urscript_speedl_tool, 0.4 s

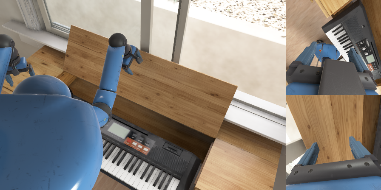R -32 855 945, 29 89 35, -43 45 -78, 87. L -566 871 837, 0 100 0, 96 0 27, 94. Camera 1231, 1 76 65, 100 -1 0

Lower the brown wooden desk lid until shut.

speedl(in_tool([-0.168, -0.125, -0.027, 0.18, -0.16, 0.04]), a=5) # right
rq_move(5) # right
speedl(in_tool([0.000, 0.000, 0.000, 0.00, 0.00, 0.00]), a=5) # left
rq_move(0) # left
